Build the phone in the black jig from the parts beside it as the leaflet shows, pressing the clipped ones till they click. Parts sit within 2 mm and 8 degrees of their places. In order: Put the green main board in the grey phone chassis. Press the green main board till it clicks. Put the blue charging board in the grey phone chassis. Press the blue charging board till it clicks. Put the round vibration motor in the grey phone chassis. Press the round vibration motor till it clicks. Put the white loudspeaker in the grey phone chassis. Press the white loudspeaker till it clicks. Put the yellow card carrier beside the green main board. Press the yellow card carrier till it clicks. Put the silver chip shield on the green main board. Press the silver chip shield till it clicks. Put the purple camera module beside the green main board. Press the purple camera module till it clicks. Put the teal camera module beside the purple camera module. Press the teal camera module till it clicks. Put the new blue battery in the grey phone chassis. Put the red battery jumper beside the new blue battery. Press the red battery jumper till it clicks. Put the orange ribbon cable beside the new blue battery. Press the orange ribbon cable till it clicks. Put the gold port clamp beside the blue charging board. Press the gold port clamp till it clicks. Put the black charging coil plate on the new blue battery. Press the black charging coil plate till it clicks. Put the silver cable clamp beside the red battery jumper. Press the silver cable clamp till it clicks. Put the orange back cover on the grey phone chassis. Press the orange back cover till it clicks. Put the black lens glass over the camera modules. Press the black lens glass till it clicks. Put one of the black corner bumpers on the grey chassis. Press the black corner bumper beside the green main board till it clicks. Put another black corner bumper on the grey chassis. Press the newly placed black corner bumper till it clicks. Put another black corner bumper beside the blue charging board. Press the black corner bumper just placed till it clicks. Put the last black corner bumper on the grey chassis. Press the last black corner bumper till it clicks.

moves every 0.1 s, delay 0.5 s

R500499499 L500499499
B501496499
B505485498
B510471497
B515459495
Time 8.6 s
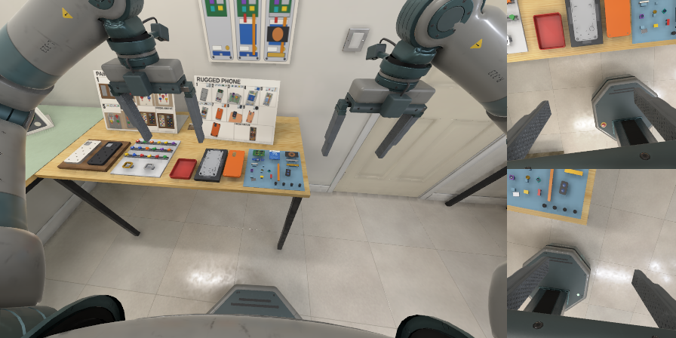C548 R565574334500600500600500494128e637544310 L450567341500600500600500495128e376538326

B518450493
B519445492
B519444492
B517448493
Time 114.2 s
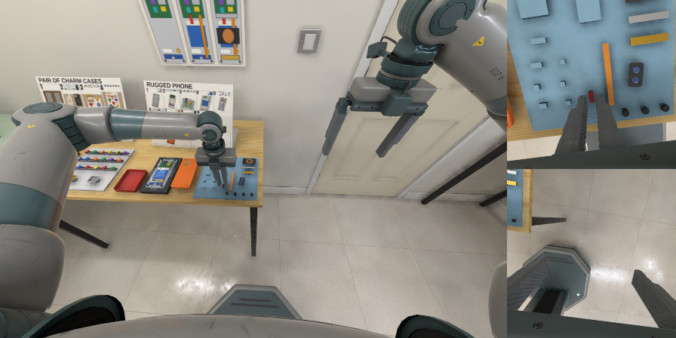C548 R565573334500600500600500494128e637544310 L471635355500600500600500496014e389555335

L500507499
L500503499
hold
hold
L499499499500500500497
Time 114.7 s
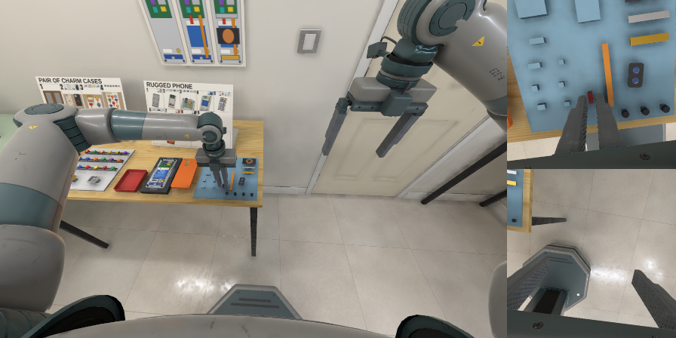C548 R565573334500600500600500494128e637544310 L471637355500600500600500496014e389556335

L499499499500500500496
hold
L500499499500500500497
hold
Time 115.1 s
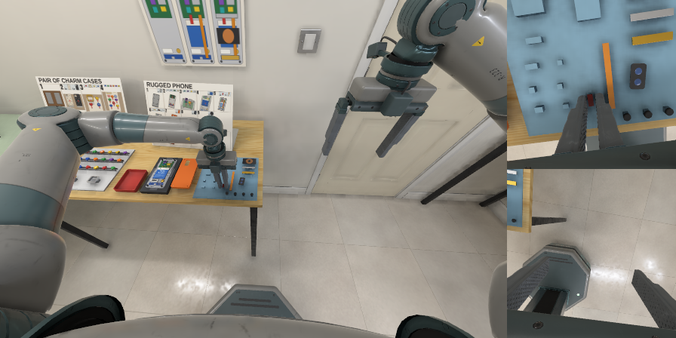C548 R565573334500600500600500494128e637544310 L471639355500600500600500496014e389557335

hold
L500497499
L500493499
L495486501
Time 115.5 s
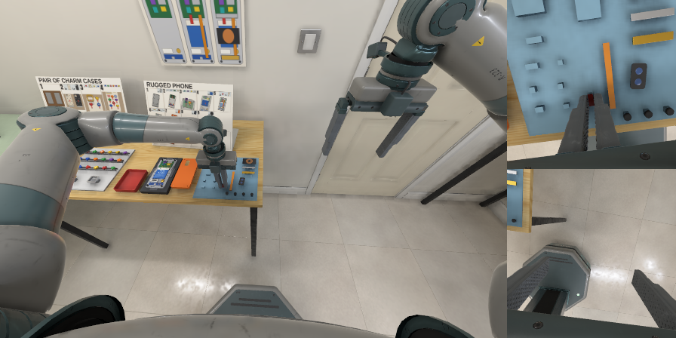C548 R565573334500600500600500494128e637544310 L470639355500600500600500496007e389557335

L486480504
L472477508
L457477513
L446480516500501500500
L439484518e462490472
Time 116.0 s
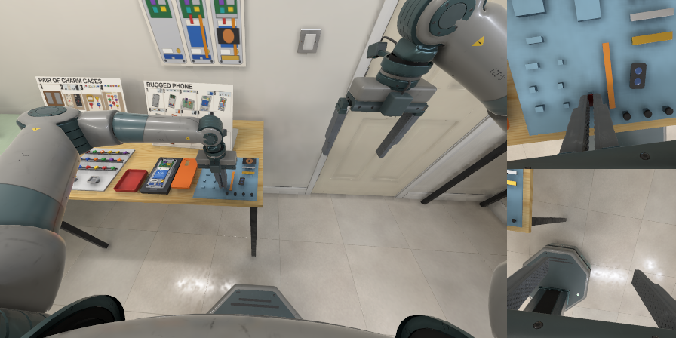C548 R565573334500600500600500494128e637544310 L471637355500600500600500496007e389556335

L437488519e463490471
L437491520
L436494520
L436496520
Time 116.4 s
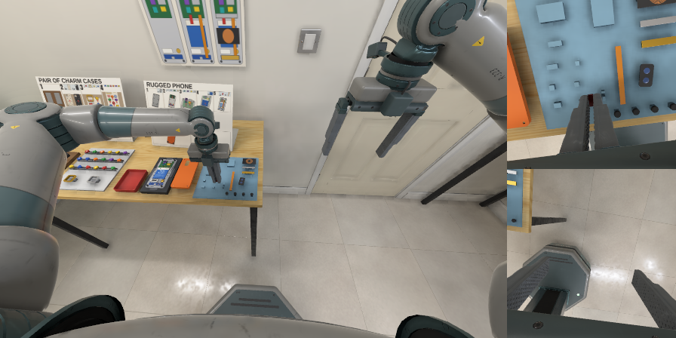C548 R565573334500600500600500494128e637544310 L461630359501600500600499496007e379552329

L436498520
L436501520
L438505519
L441509518e488502486
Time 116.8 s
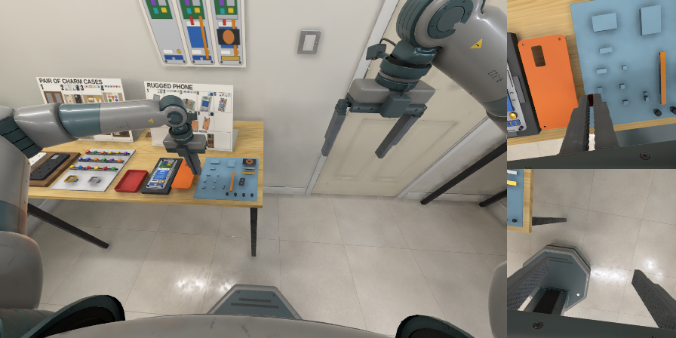C548 R565574334500600500600500494128e637544310 L440627366501600500600499495007e367550319

L451513515
L465516511
L479514506
L491509502
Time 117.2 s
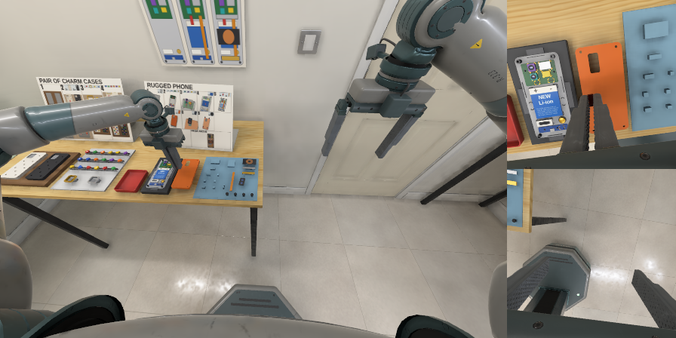C548 R565574334500600500600500494128e637544310 L419627373501600500600499495007e359551310

L497503500501500501500
hold
hold
hold
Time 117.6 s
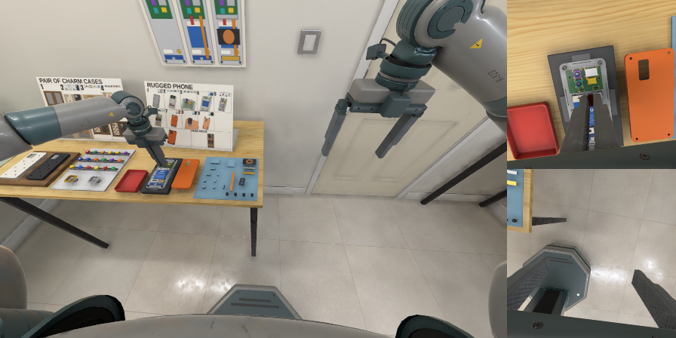C548 R565574334500600500600500494128e637544310 L403632378501600499600499495007e357552307

L501502499
L501505500
L501507499
L501506499
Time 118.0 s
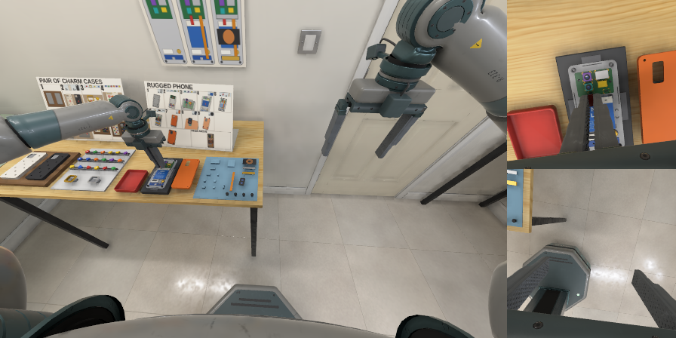C548 R565574334500600500600500494128e637544310 L401634378500600500600500495007e356552307

hold
L501500500500500500509
hold
hold
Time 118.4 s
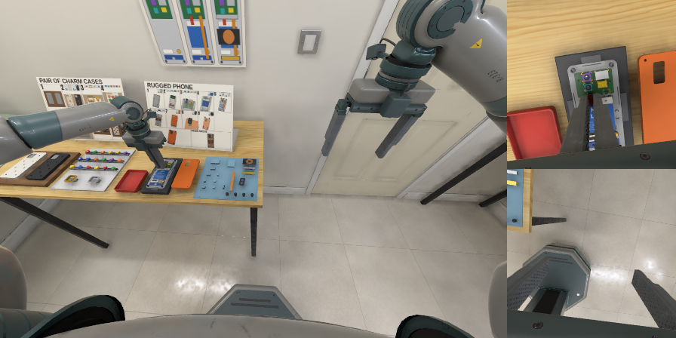C548 R565574334500600500600500494128e637544310 L402635378500600500600500495007e357553307

L500499499
hold
hold
L500495499
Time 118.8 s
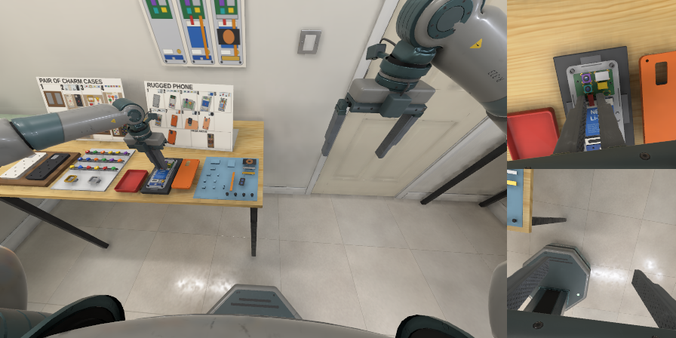C548 R565574334500600500600500494128e637544310 L402636378500600500600500495016e357554307

L501492499
L501492499
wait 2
L500498499
L500498499500500501484
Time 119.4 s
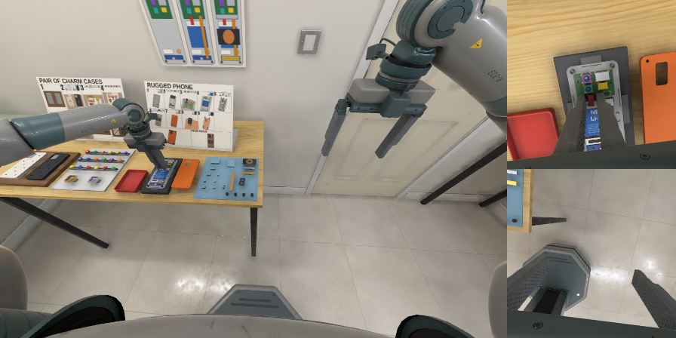C548 R565574334500600500600500494128e637544310 L402636378500600500600500495016e357553307

hold
hold
hold
L500501499
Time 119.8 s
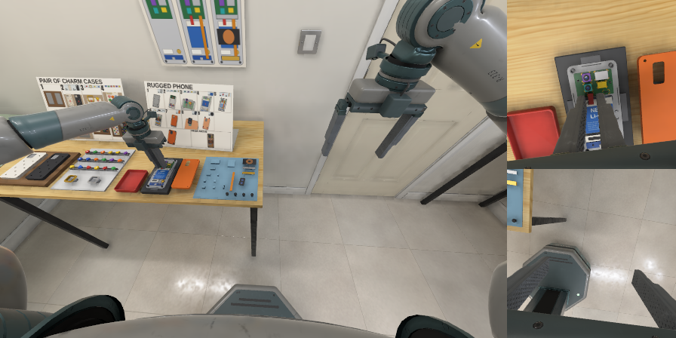C548 R565574334500600500600500494128e637544310 L402634378500600500600500495016e357553307

L500503499
L500506499
L501508499
L501507499
L501505499
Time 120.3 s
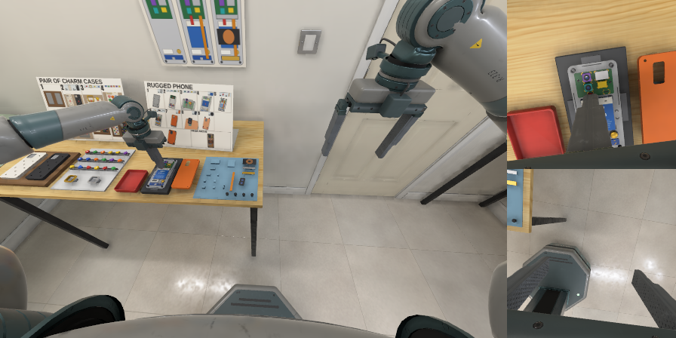C548 R565574334500600500600500494128e637544310 L402634378499600500600501495000e357553307

L501504499
L501501499
L501500499
hold
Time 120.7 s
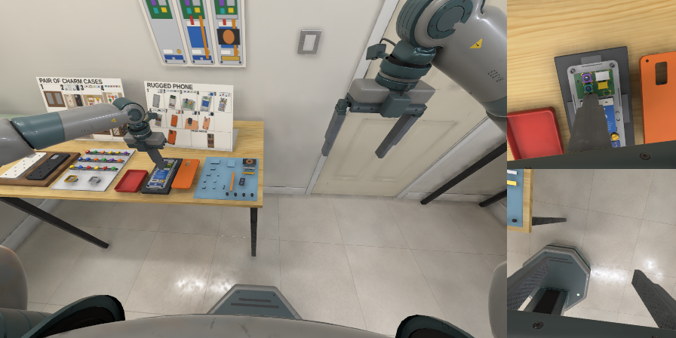C548 R565574334500600500600500494128e637544310 L401636379499600500600501495000e357554307

hold
L500495499
L502490499
L512483498
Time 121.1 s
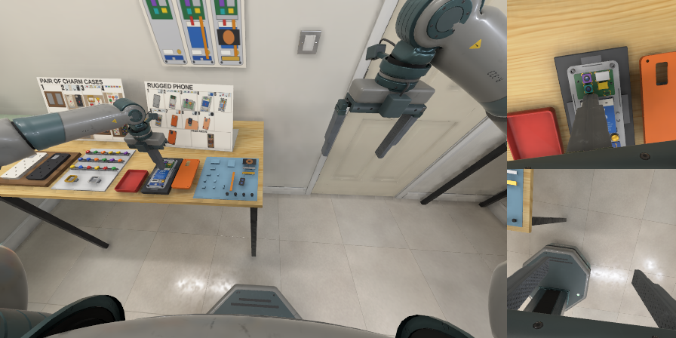C548 R565574334500600500600500494128e637544310 L401636379499600500600501495000e357554308

L524478497500500499516
L543479496
L557483495e520493524
L566488494e527493531
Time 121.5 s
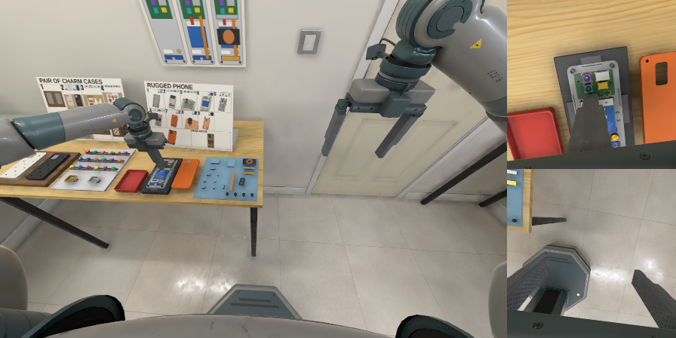C548 R565574334500600500600500494128e637544310 L402635378499600500600501495000e357553307

L570491494
L571495494
L571498494
L571501494
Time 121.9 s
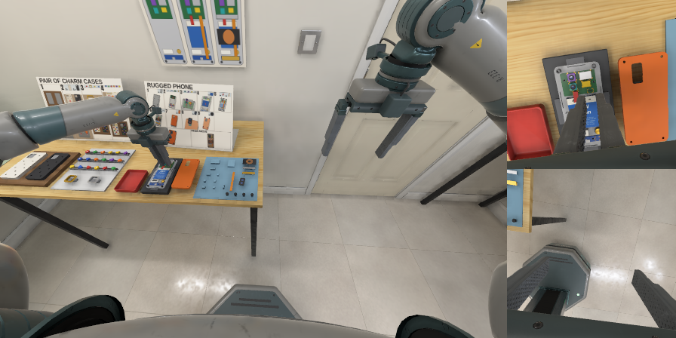C548 R565574334500600500600500494128e637544310 L413629378500600500600500495016e360551312

L571503494
L571506494e549504534
L570508493
L567512494
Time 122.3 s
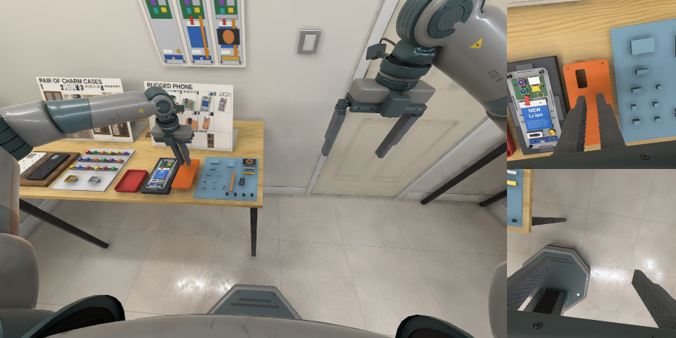C548 R565574334500600500600500494128e637544310 L437627376500600500600500495016e371550322

L561516494
L547519495
L532519497
L516514498501500500500
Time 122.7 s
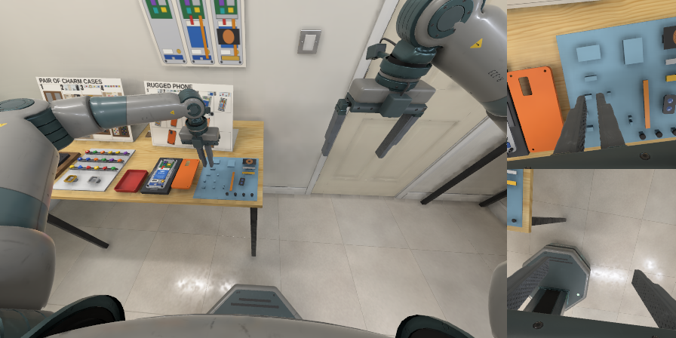C548 R565574334500600500600500494128e637544310 L460629374500600500600500495016e387551333

hold
hold
hold
hold
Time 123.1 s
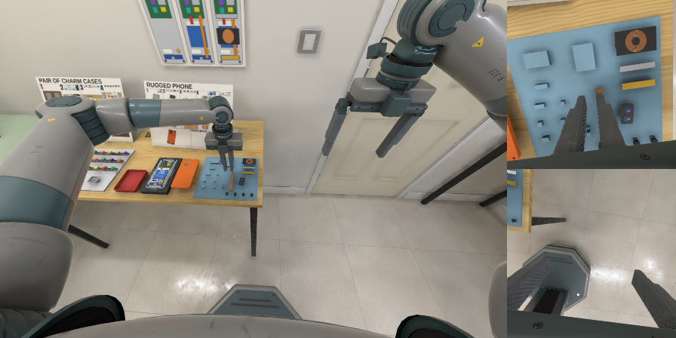C548 R565574334500600500600500494128e636544310 L478635373500600500600500495016e400555340

hold
hold
L499500499
hold
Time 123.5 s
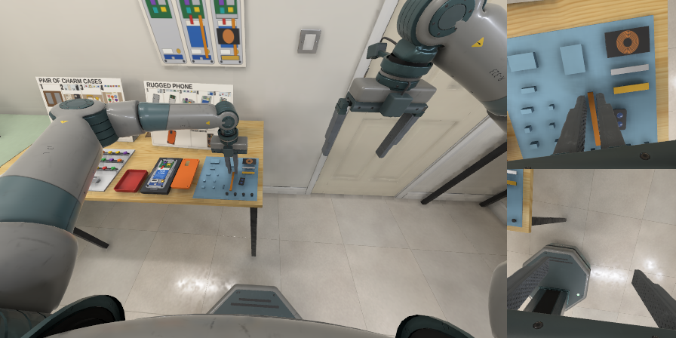C548 R565574334500600500600500494128e637544310 L479636372500600500600500495016e402556341

hold
L499504499
L498508499
L498510499
L499507500
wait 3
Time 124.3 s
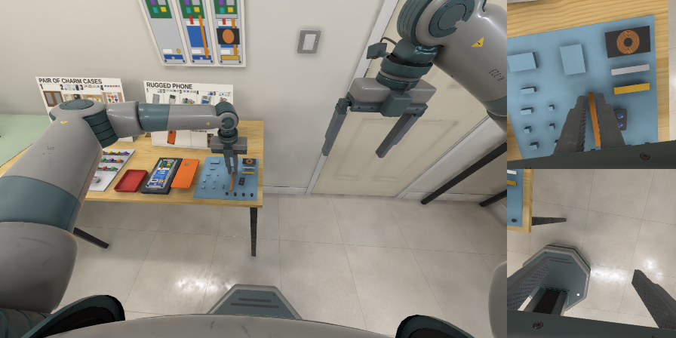C548 R565574334500600500600500494128e637544310 L479638372500600500600500495016e402557341

L499499499500500500497
L499499499500500500496
hold
L500499499500500500497
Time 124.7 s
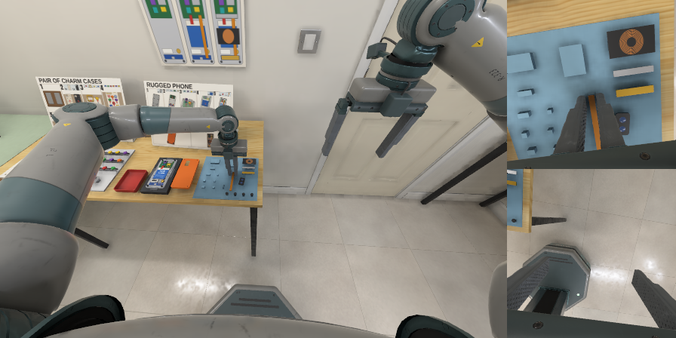C548 R565574334500600500600500494128e637544310 L479640373500600500600500495016e402558341

hold
hold
L499497499
L499493499
L494486499
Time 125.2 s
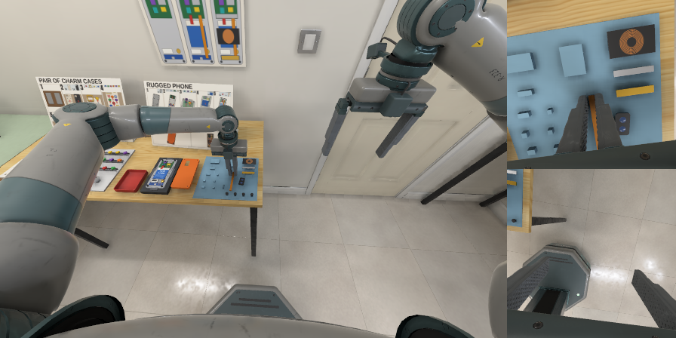C548 R565574334500600500600500494128e637544310 L479640373500600500600500495010e402558341

L486479500
L472476501
L456477503
L444480504
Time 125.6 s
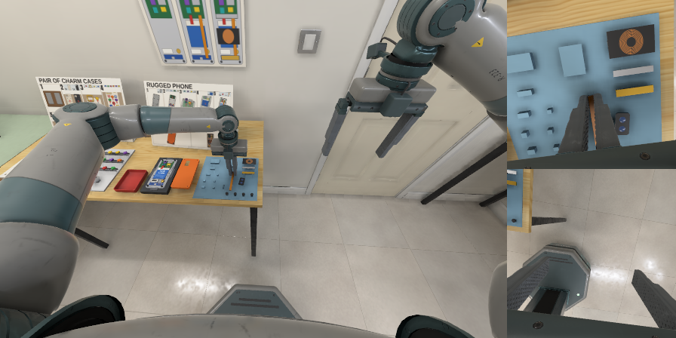C548 R565574334500600500600500494128e637544310 L479639373499600500600501495009e402557341

R499499499 L437483504e456489476
L435487503e456490473
L434490504
L434493504
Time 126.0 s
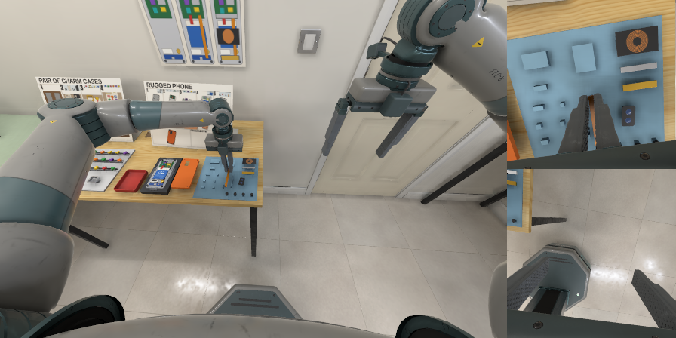C548 R565574334500600500600500494128e637544310 L471632373500600500600500495009e395553338

L433495504
L433497504
L433500504500500500500
L436504503
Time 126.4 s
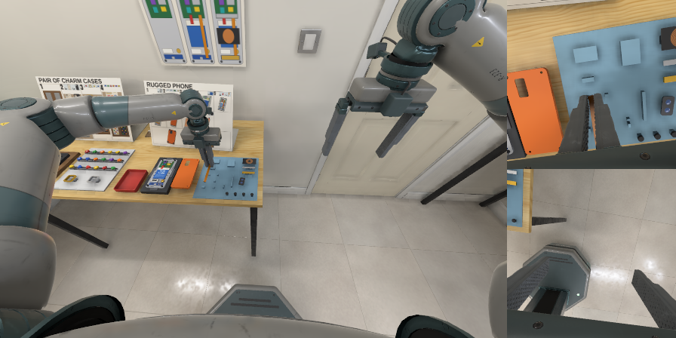C548 R565574334500600500600500494128e637544310 L450628375500600500600500495009e379550329

L439509503e477502476
L449513503
L464516502
L479514501
